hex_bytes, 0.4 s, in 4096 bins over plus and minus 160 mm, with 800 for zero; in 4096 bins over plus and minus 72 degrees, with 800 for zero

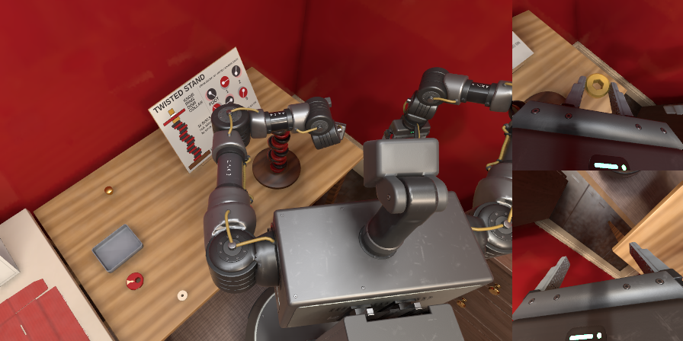R 488 1023 710, 0 100 0, -99 0 -11, 110. L 238 968 763, 22 66 72, 96 0 -29, 42. Base. Camera 1210, -1 86 51, 100 1 0

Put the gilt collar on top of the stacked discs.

800800800800800800000A0A5534648308027C3B47800800800
